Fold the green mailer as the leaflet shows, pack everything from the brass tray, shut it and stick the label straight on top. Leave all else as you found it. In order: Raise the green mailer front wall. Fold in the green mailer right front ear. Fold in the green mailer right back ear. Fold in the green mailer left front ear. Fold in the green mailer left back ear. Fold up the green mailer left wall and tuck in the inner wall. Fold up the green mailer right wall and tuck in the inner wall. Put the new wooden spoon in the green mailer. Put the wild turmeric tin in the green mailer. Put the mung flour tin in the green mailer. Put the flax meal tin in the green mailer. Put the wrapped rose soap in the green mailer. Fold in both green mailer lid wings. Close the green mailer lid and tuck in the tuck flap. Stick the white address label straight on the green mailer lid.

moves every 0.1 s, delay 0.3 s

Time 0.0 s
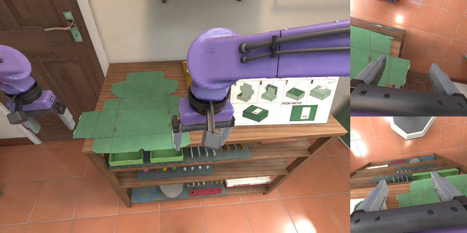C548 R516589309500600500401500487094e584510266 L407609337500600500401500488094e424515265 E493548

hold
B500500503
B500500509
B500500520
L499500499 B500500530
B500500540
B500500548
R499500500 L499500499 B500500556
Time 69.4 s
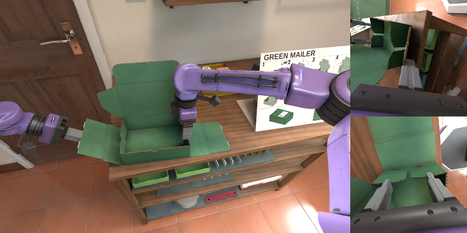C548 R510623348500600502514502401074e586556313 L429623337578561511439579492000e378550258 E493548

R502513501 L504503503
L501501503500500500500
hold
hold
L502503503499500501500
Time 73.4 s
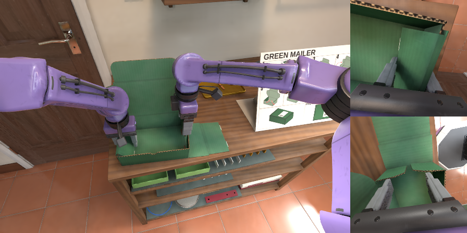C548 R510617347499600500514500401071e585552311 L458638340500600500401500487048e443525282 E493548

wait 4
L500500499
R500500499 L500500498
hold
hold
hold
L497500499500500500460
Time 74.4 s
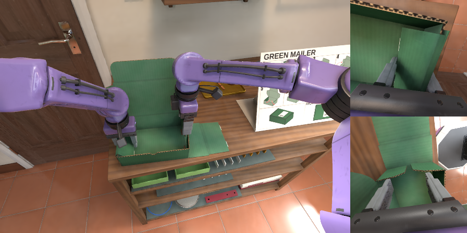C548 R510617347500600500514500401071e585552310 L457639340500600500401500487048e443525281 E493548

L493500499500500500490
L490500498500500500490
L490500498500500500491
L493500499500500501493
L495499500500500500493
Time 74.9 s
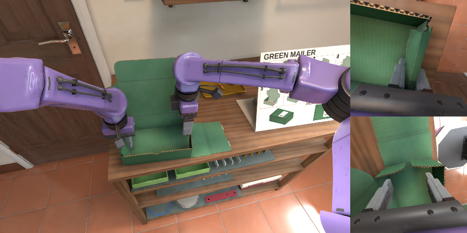C548 R510617347500600500514500401071e585552310 L456638339501600500401500487013e442524281 E493548

L498499500500500500494
L499499500501500500500
L500499500503500500500
L500499500506500500500
L500499501509500501500
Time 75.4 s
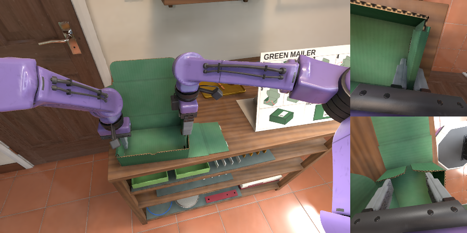C548 R510617347500600500514500401071e585552310 L453638339500600500401500487013e441524281 E493548

L500499501510500501500
hold
hold
L499504501502500500500
hold
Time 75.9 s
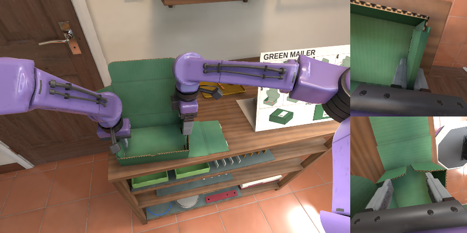C548 R510617347500600500514500401071e585552311 L453638339499600509401500487013e442522278 E493548

hold
R507499498500508500500e507500497 L500502500499500500508
R514498496500516500500e513498494 L500502499496500499500
R520498495499522500500 L500500499492500499500
R520498494499523501500 L501499499491500499500
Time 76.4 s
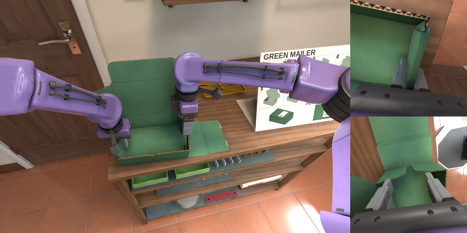C548 R510617347499600500513500401071e585552310 L453638339499599511401500487013e443521278 E493548

R520499494499522501500 L501500499493500499500
R520499495499522501500 L500502499
R519500496498522500500 L500503499
R519501496498522500500e515499491 L500503500
R518503498499522500500 L500503500
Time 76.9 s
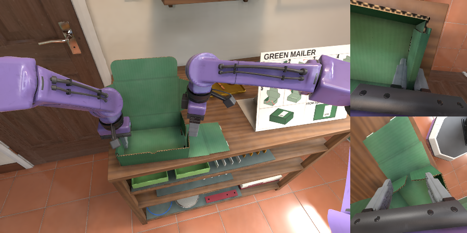C548 R519616344498600499480499402071e592550306 L453638339500600500401500487013e441524280 E493548

R517505500499522500500 L500504500500500500508
R516506501499522501500 L500504500
R515507502499522501500 L499504500
R515509504499522501500 L499504500
R514511505499522500500e508504496 L499505500
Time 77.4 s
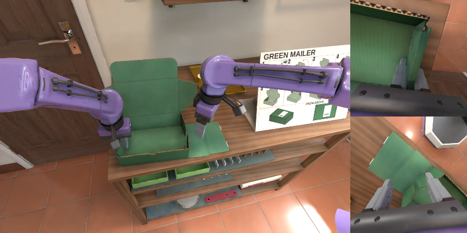C548 R527617343497600498447497415071e599549302 L453639339500600501401500487014e441524281 E493548

R513513507499522500500
R512515507499522500500
R512515508499522501500 L500501500
R512515508499522501500 L500500500
R512515508499522501500 L500499500
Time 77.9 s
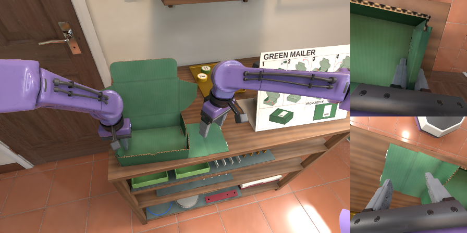C548 R534622345495600498420495440071e603550299 L453640339500600501401500487014e441525282 E493548

R512514508499522500500e504505499
R512514508500522500500
R511514507500520501500
R508509505500513501500
hold
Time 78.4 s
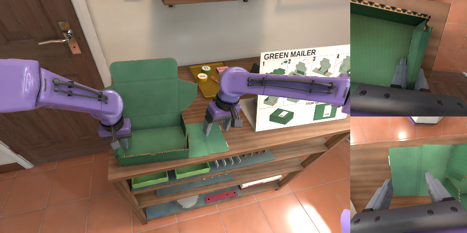C548 R539629349494600498404494471071e605551298 L453640339500600500401500487014e441524281 E493548

hold
R499500500
R499500500500500500500
hold
hold
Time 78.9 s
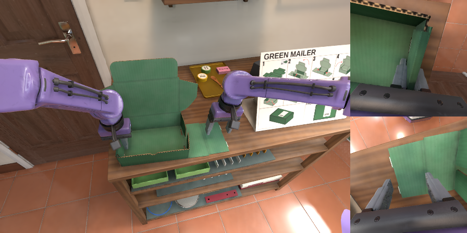C548 R542632350493600499401493486071e606552298 L453639339500600500401500487014e441524281 E493548

hold
L500499500
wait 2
Le488501502
Le472504504
Le459508505
L500500499500500499500e454513505
Le453517504
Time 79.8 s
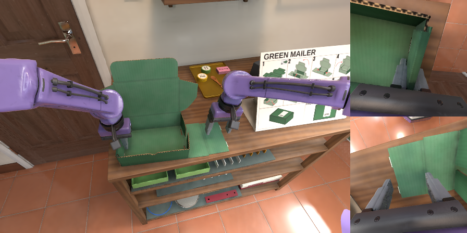C548 R542632350493600499401493486071e606552298 L453639339499600500401500487014e440524281 E493548

Le453522504
Le453527504
Le454532504
R500500500 Le456536503
Le460541502
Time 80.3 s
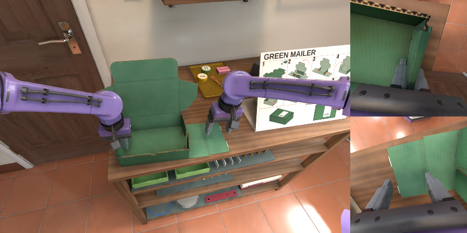C548 R542632350493600499401493486071e606552298 L453639338500600500401500487014e420530283 E493548

L500500501e469536501
Le483522500
hold
hold
hold
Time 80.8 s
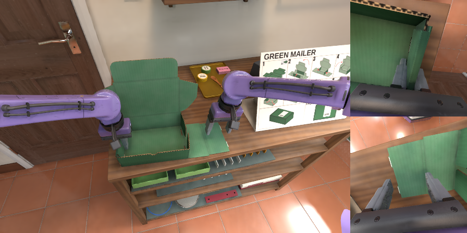C548 R542632350493600499401493486071e606552298 L453639339500600500401500487014e402546285 E493548

hold
L500499500502500500509
L499498500504500501500
L499498501510500501500
L499499502515500502500
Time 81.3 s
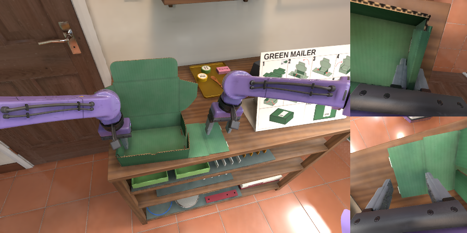C548 R542632351493600499401493486071e606552298 L453639339500600500401500487014e400548285 E493548

L499499502519500503500e494490490
L500499503520500503500
L500499505521500503500
L499500508522500503500
L499499511523501503500e502496498
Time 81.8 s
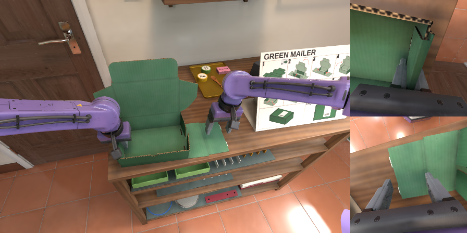C548 R542632351493600499401493486071e606552298 L453639340497598520401500486014e399545282 E493548

L499500511521501503500
L499503507515501502500
L499507504509500501509
L499510502
L498511501
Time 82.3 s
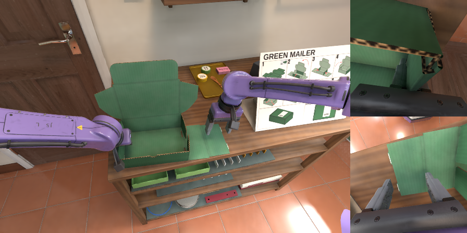C548 R542632351493600499401493486071e606552299 L453637344493587549401500487014e398542280 E493548

L498512500
hold
hold
hold
hold
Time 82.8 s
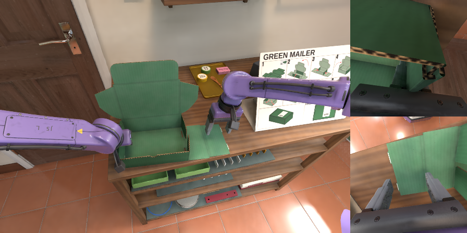C548 R542632351493600499401493486071e606552299 L453637345493585552401500487014e398542280 E493548

hold
L498513501
L498514501
L498515501
hold
hold
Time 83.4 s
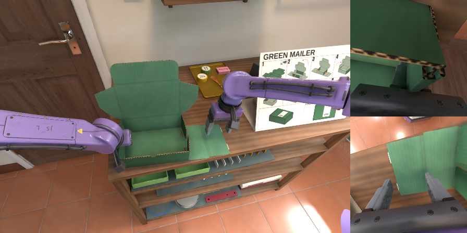C548 R542632351493600499401493486071e606552299 L453637345493585552401500487014e399542280 E493548

L498514501
hold
hold
hold
hold
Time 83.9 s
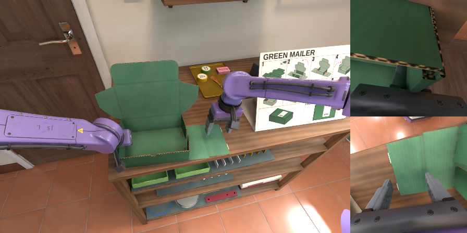C548 R542632351493600499401493486071e606552299 L453638345494586551401501487015e399542280 E493548

hold
hold
L498508501503500501515
L498502499502500501500
L498494497496500500500
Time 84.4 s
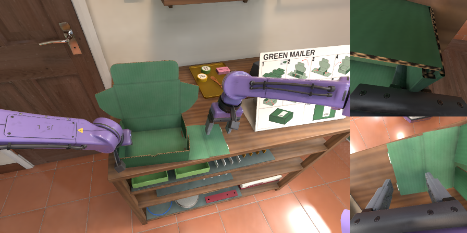C548 R542632351493600499401493486071e606552299 L453638345494586551401501487014e399542280 E493548

L498486494490500500500
L500474492485499499500e498489490
L501466491482499498500e497491490
L502462493479500497500
L503464495477500496500
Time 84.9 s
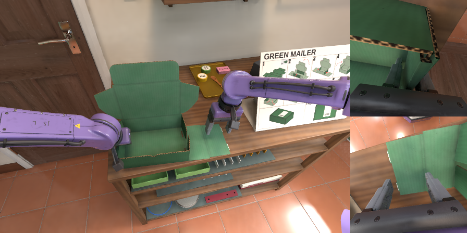C548 R542632350493600499401493486071e606552298 L453636343494588546401500487029e399539278 E493548

L511475497476501496500
L520488498478501496500
L518501500484501498500
L510508500
L502512500e501507507
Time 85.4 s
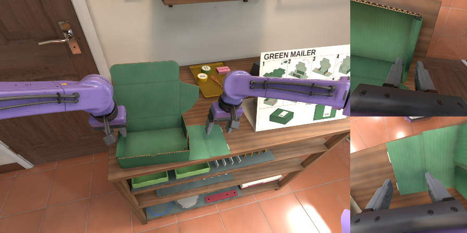C548 R542632351493600499401493486071e606552298 L454620340498599514401500486029e400536276 E493548

L500512499e497507504
L499512499
hold
L499509499
L499503499
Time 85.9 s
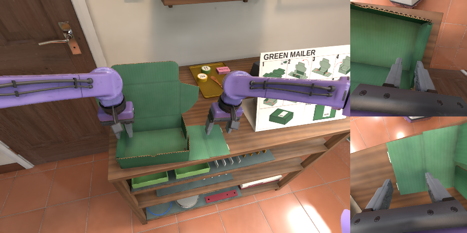C548 R542632351493600499401493486071e606552298 L458622340499600500401499487029e405539282 E493548

L499496499
L499490499
L500489500
hold
hold
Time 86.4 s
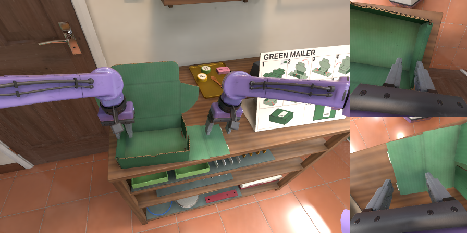C548 R542632350493600499401493486071e606552298 L458622339499600500401499487029e405539282 E493548

hold
hold
hold
R501500493500501500500 L514504499500500500526
R502500489 L526511499
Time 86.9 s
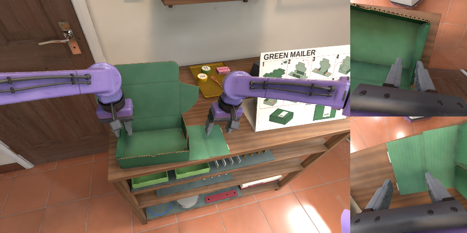C548 R542632351493600499401493486071e606552298 L458619340500600500401500487029e405538281 E493548

R502500490500501500500 L527526500e517510517
L517539501e510517517
L507542501500501499500e505520515
R499501500 L501537501e503516511
R499505500 L500528500e502512508
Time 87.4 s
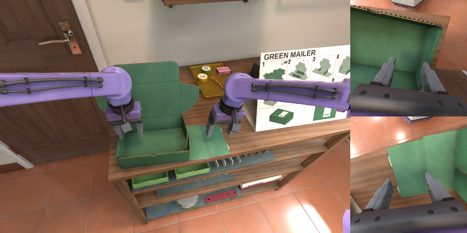C548 R542632348493600500401493487071e608552297 L465623340499600500401499487055e409538285 E493548

R501510499 L500523499e501510506
R501513500 L501517500e501508505
R500514500 L500515500e501507504
R499512500 L500512500e501506503
R500512500 L499515500
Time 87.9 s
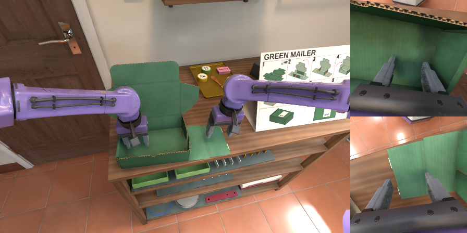C548 R542634348493600499401493487071e608552297 L467639340500600499401500488055e412545290 E493548

R499511501
R499511502
R496508502
R495505502
R493502502
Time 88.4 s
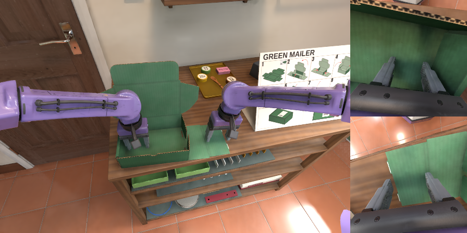C548 R542639348493600500401493487071e607554299 L467641341500600501401500488056e412547292 E493548

R492502502
hold
R495502502
hold
R495502502
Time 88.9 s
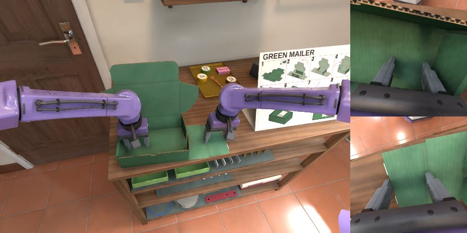C548 R541641348494600500401494487073e605554301 L467641341500600501401500488056e412547292 E493548

hold
R495501502 L499515500
R495497502e503503499
R494493502
R493487502
R493484501
R491483501
